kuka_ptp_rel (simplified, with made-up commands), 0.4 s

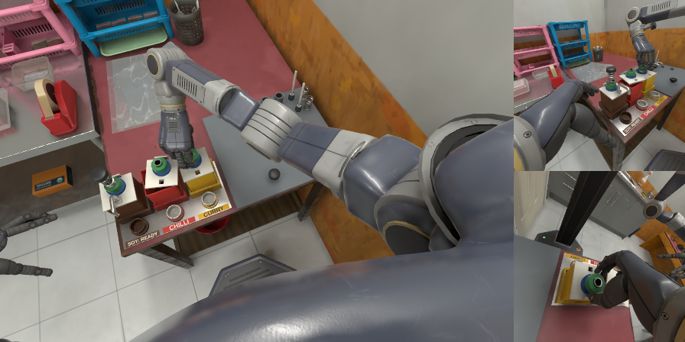R joints -16 61 -26 25 51 -109 -130, 479 24 159, -1 1 -100, -94 34 1, 38, tips 15 19 125, 24 72 125, 6 73 125, -10 40 66, -21 39 60. L joints 97 23 -45 80 79 -102 -50, 350 375 191, 4 -61 -79, -92 28 -26, 96, tips 15 12 123, 21 -106 124, 4 -106 125, -13 -107 122, -28 -104 102. Torso joints 699. Base. Head -22 64. Camera 92 -20 764, 40 -16 -90, -37 -93 0

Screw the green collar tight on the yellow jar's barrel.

R: PTP_REL {A1 -0.06, A2 0.02, A3 0.01, A4 -0.13, A5 -0.01, A6 0.06, A7 -0.02}
R: GRIP(22.2)
R: SET_thumb({thumb_x 0.1, thumb_y 6.5, thumb_z -1.8})
R: SET_index({index_x 0.1, index_y -0.6, index_z -0.8})
R: SET_middle({middle_x 0.0, middle_y 0.7, middle_z -0.8})
R: SET_ring({ring_x 0.0, ring_y 0.0, ring_z -3.2})
R: SET_little({little_x -0.1, little_y 0.9, little_z -2.1})
L: PTP_REL {A1 -0.11, A2 0.09, A3 0.00, A4 -0.18, A5 0.03, A6 0.09, A7 -0.03}
